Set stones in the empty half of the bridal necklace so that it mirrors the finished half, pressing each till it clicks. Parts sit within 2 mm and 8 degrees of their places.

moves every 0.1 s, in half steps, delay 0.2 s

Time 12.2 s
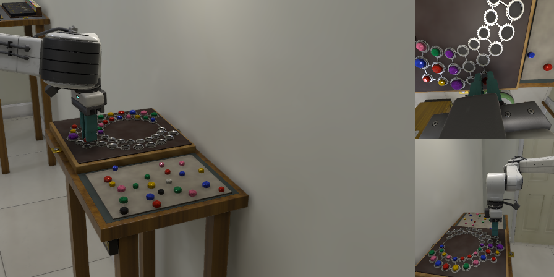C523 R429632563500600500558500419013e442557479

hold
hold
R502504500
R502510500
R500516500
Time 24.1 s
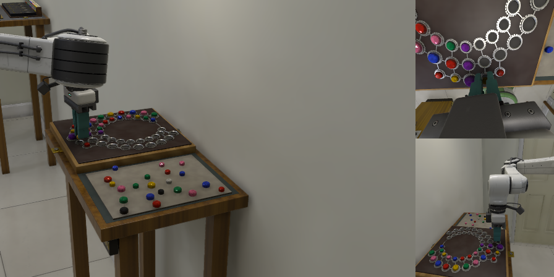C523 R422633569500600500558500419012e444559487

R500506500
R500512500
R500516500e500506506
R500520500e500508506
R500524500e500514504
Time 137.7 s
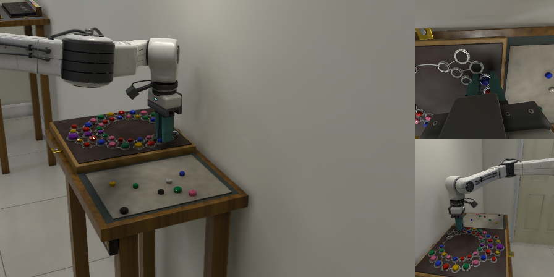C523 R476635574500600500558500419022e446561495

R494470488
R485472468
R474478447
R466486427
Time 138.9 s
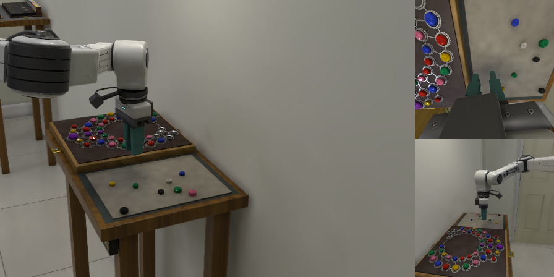C523 R460630539500600500558500419022e434554461

R470528441e460508451
R481532459
R489528476
R496520492
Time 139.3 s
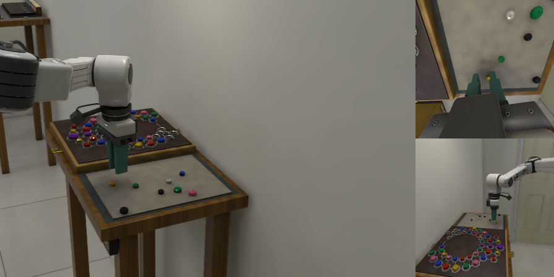C523 R453635525500600500558500419022e424556447

R498512500
hold
hold
hold
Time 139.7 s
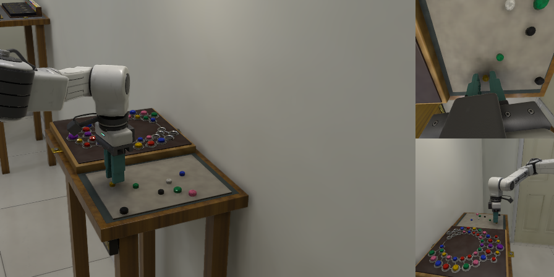C523 R452639523500600500558500419022e422559445

R500506498
R500512498
R500512500
R500506500
R500502500
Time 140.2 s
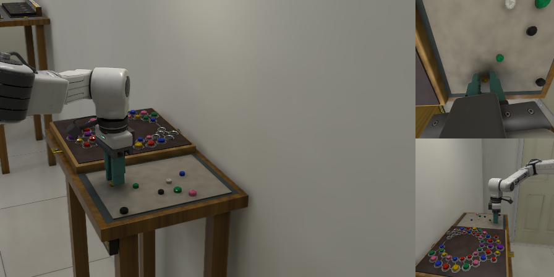C523 R452641523500600500558500419022e422560445

hold
R500500500500500500479
hold
hold
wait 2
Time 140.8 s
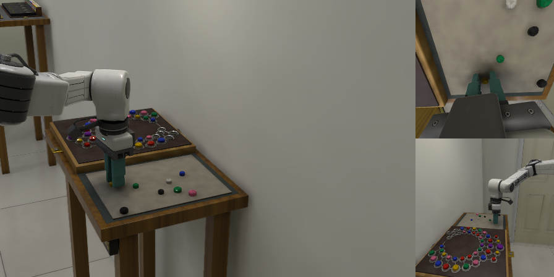C523 R452641523500600500558500419022e422560445

hold
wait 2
R498498500
R498488500
R500476504
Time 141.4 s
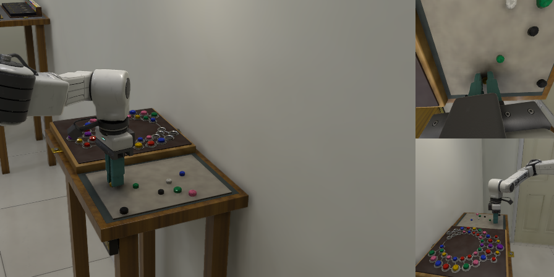C523 R452641523500600500558500419013e422560445

R507466518
R513462538
R522464565
R529470587e556486574
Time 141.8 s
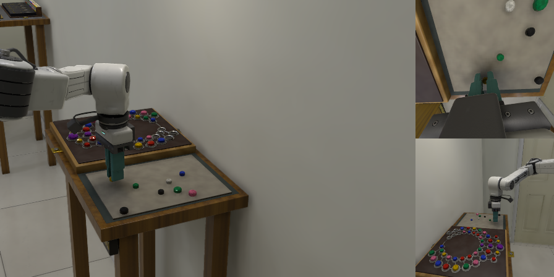C523 R452637524500600500558500419013e423558446

R533478599e559490584
R533484601e555496590
R533490601e549506592
R533492601e543504595
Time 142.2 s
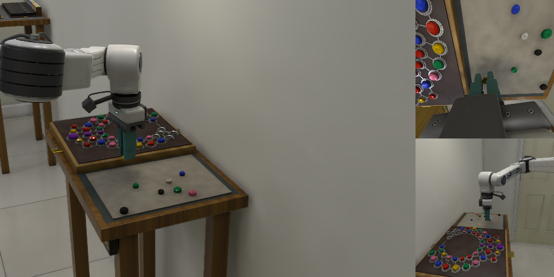C523 R458631541500600499558500419013e433555460

R531496601e537510599
R533496601e531508599
R531502595e525510593
R529504587e519506585
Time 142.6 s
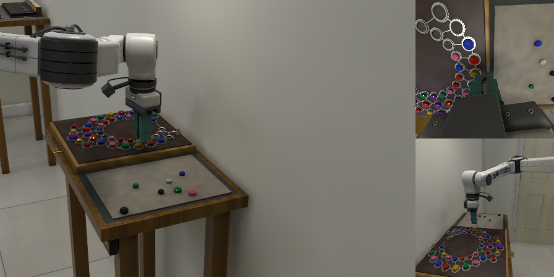C523 R465629562500600499558500419013e442556480

R522510567
R516514548
R509514524
R502512508
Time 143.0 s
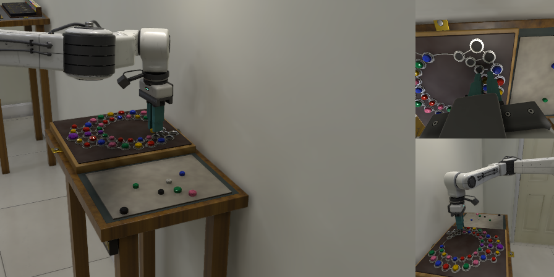C523 R470630580500600499558500419013e446558499

R500506500
hold
hold
R500504500
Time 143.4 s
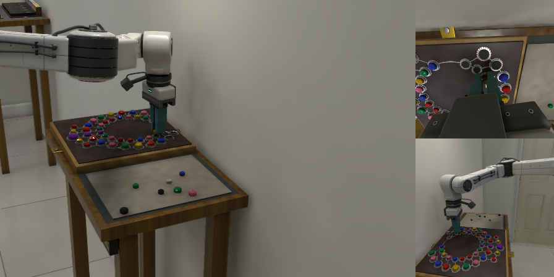C523 R471633583500600500558500419013e447560502

R500510500
R500516500
R500520500
R500524500
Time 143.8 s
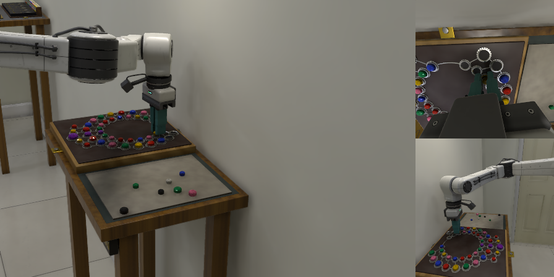C523 R472634583500600500558500419013e447561502

R500528500
R500518500
R500504500
R500500498e500496496
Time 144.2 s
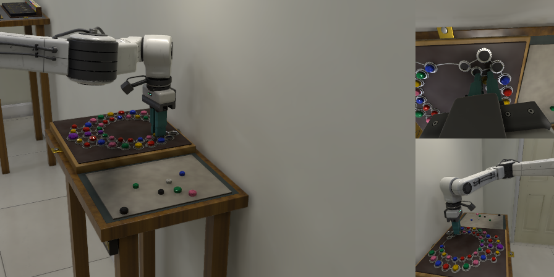C523 R471635583500600499558500419013e447562503

Re500496498
R500498500
hold
hold
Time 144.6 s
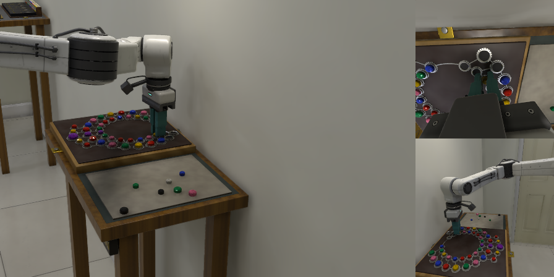C523 R471635583500600500558500419013e447561502

R500498500500500500510
R500498500500500500505
hold
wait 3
R500494500
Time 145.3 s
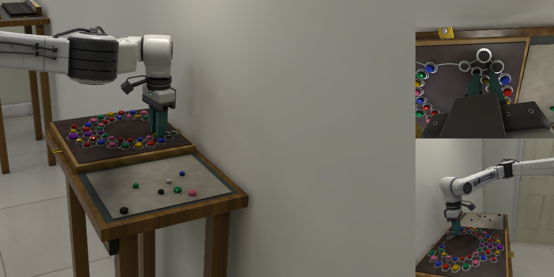C523 R472635583500600500558500419018e447561502

R500484500
R504478486500502500500
R509478462500504500500
R516482433500506500508e494482442
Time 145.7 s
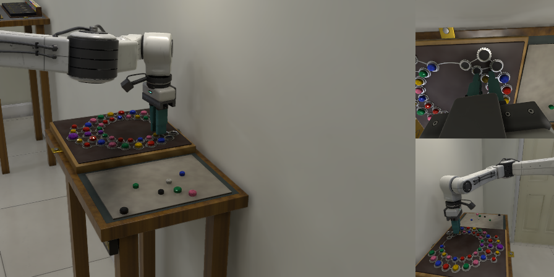C523 R472633583500600500558500419018e447561502

R523488411500508500500e489482422
R527494395500508500500e483492413
R528496389500508500500e477496411
R526502389500510500500e473498415
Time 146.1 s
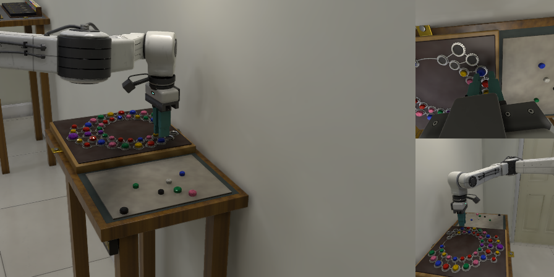C523 R475630568500600500554500416022e445558491

R528504389500510500500e471498419
R528508389500508500500e470500425
R528510389500508500500e468502429
R527514395500510500500e468502439
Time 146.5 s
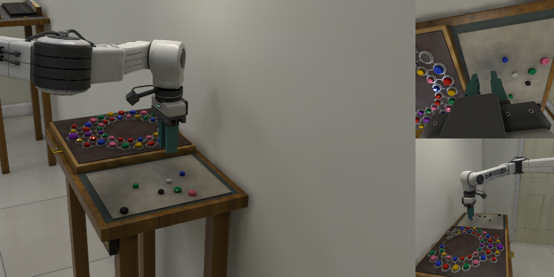C523 R482630545500600500548500413026e440557473

R525518401500510500500e468506447
R519524419498508500500e477508463
R514528442498508500500
R509526468
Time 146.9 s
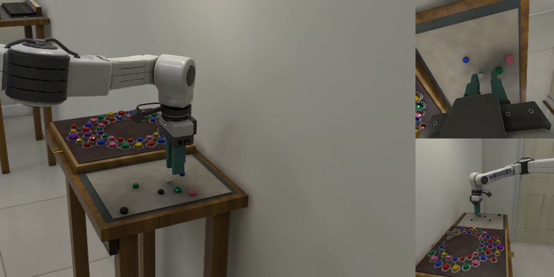C523 R487634523500600500543500410026e433558460

R504520486500502500500
R500510496
R500504500
hold
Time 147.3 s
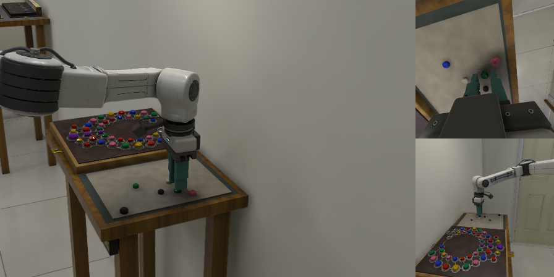C523 R489639517500600500540500408026e431561457

hold
hold
R498504500
R498510500
R498512500
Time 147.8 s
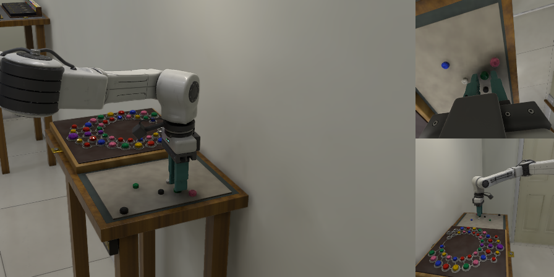C523 R489639517500600500540500408026e431561457

R500508500
hold
hold
R498500502500500500474
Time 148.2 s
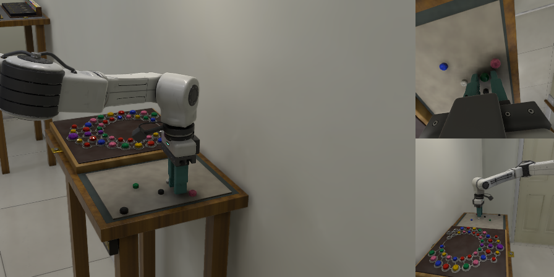C523 R489641517500600500540500408026e431562457

hold
R500500500
hold
hold
hold
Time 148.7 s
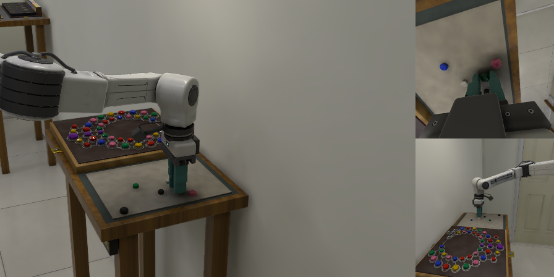C523 R488641518500600500540500408019e431562457

R500498500
R500488500
R498476502
R497466518
R497462538
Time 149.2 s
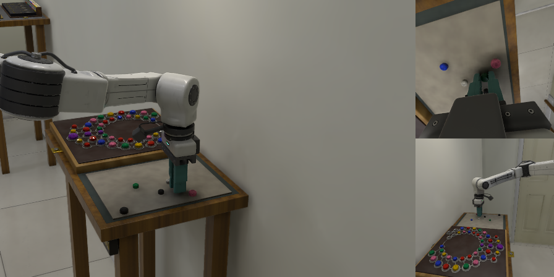C523 R489641518500600500540500408017e431562457

R494466566e521478533
R491472586e532482549
R491480598500500498500e534492559
R491484600502500498500e532498561
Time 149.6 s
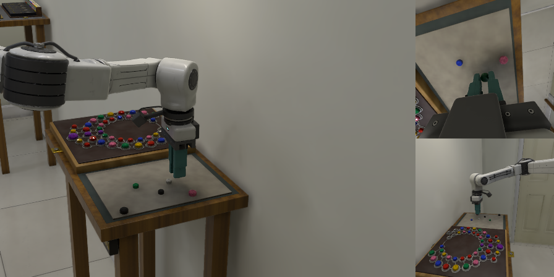C523 R488634525500600500540500408017e433558460

R489488600e530500565
R489490602e528498571
R489494602502500498500e529502577
R491496602e525502577
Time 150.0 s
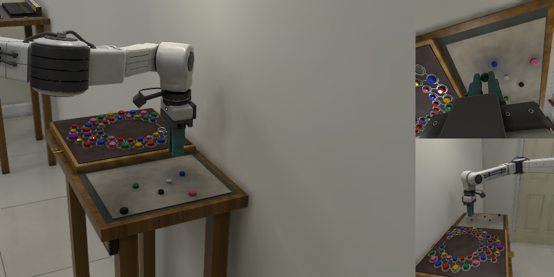C523 R486630546501600500540500408017e440557473

R491498600
R489500600500500498500
R489502594
R491504584
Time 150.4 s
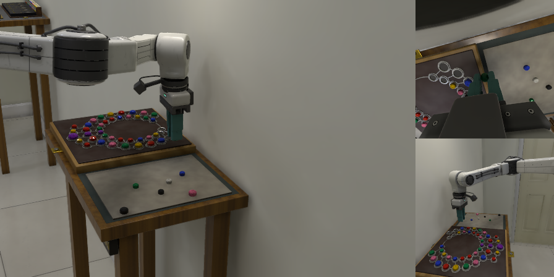C523 R484629567502600501540500408017e445558490

R494510566502500498500e504506558
R496512548
R497512524
R498512508
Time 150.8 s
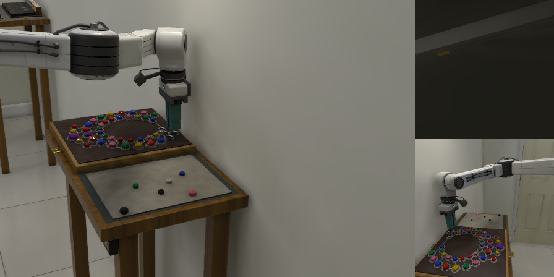C523 R482631586503600501540500408017e447560508

R500506500
hold
hold
R500504500
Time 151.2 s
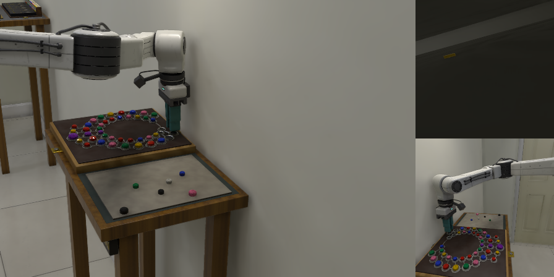C523 R481633588503600502540500408017e447561509

R500510500
R500516500
R500520500
R500524500
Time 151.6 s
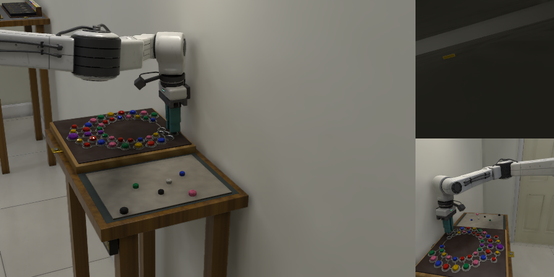C523 R481634588503600502540500408017e447562509

R500530500
R500518500
R500504500
R500500500
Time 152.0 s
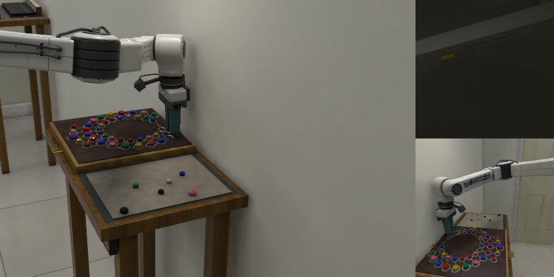C523 R481635589504600502540500408017e447563509

hold
hold
R500498500500500500510
R500498500500500500505
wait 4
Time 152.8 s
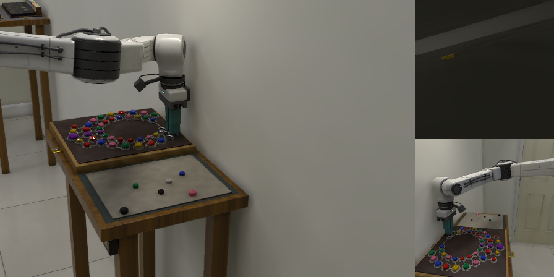C523 R481635589503600501540500408017e447563509

R500498498
R500486498e502484502
R500474496
R493470474
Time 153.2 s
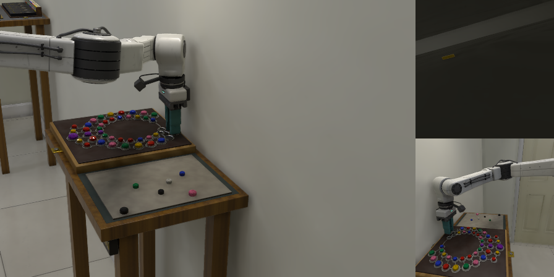C523 R481635588503600501540500408022e447563509

R486474444
R481480415
R475488397498500502500e487486398
R472496389e479488395
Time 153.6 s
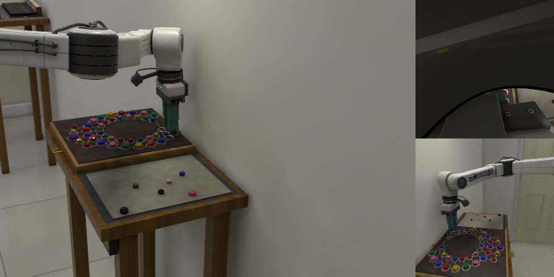C523 R480629581504600502540500408022e447559503

R472502387e473488397
R472506387500500502500e465490395
R472508387500500504500
R472512389
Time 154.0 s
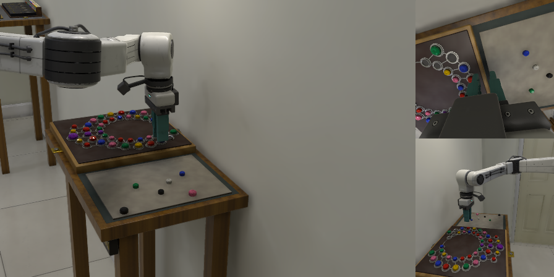C523 R474629558503600501540500408022e443556481

R474512391498500502500
R475520397e449504418
R479526409498500502500e454504431
R484530432e464508453
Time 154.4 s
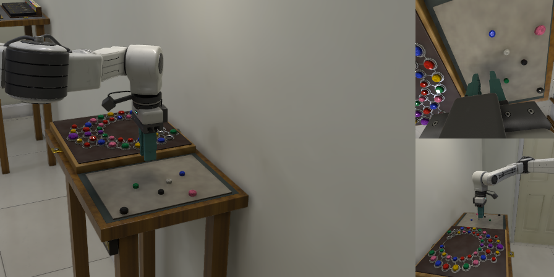C523 R469631534501600501540500408022e433556460

R489534456e477514471
R495524478
R498516492
hold
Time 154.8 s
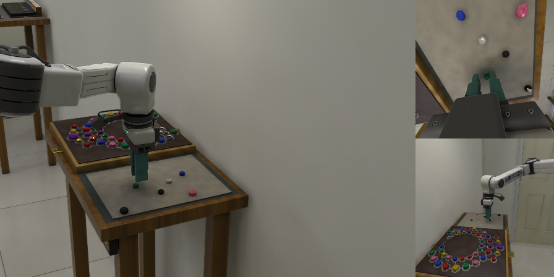C523 R466638521501600500540500408022e425558449

hold
hold
R500506500
R500512500
R500512500
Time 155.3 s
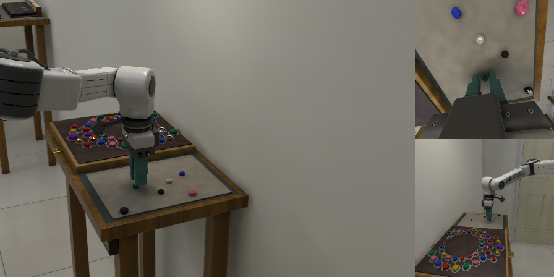C523 R466639521501600500540500408022e425559448

R500508500
hold
hold
R500500500500500500479
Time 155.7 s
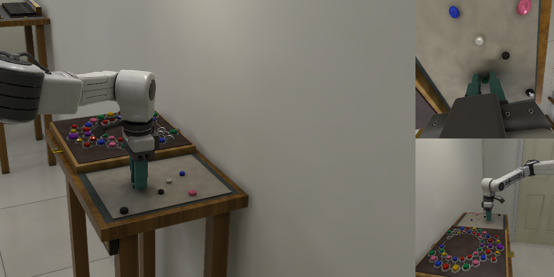C523 R466641521500600500540500408022e425561448

hold
hold
hold
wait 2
R498496500
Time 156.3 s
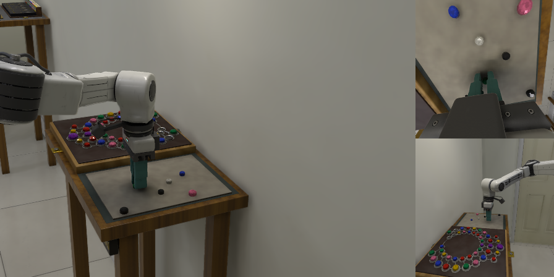C523 R466641521500600500540500408013e425561449

R498488500
R500476504
R503466522
R505462544
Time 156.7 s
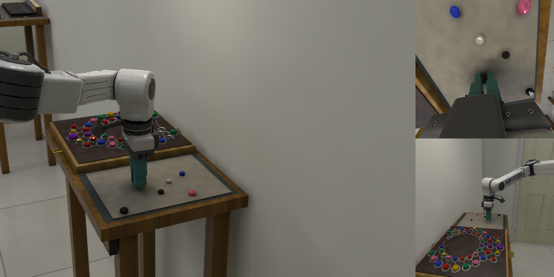C523 R466640521501600500540500408013e425561448

R510464574
R513470598e552488574
R514478610e555488588
R514484612e551498592
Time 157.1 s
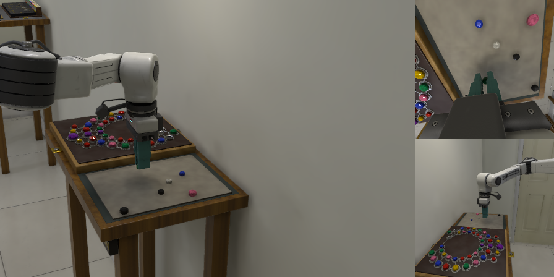C523 R467633533500600500540500408013e429557454

R514490614e545504597
R514492614e541502601
R514496614e535508605
R514498612e529508605
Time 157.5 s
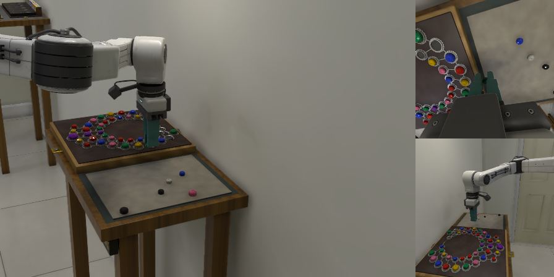C523 R470629559500600500540500408013e442556479

R513500606e521506601
R513502596
R510510576
R506514554
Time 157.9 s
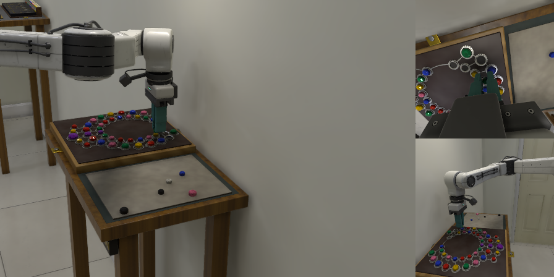C523 R473629579500600500540500408013e446558496

R503514528
R500512510
hold
hold
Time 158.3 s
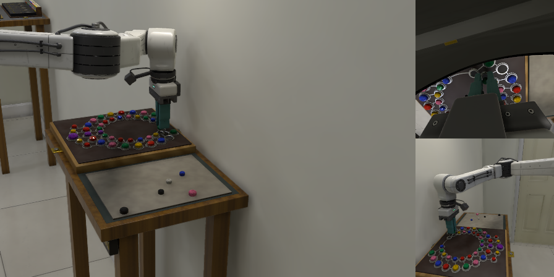C523 R474632589500600500540500408013e447560508

hold
R500504498
R502510498
R502518500
R500522500
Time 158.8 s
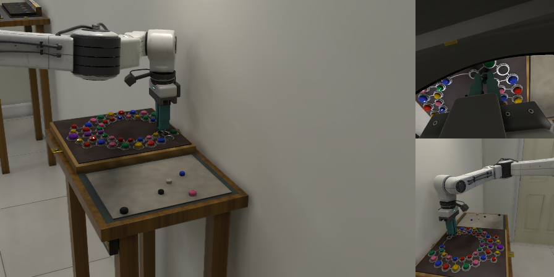C523 R474633589500600500540500408013e447562508

R498524500
R500528498
R500518498e500504502
R500504498e500492498
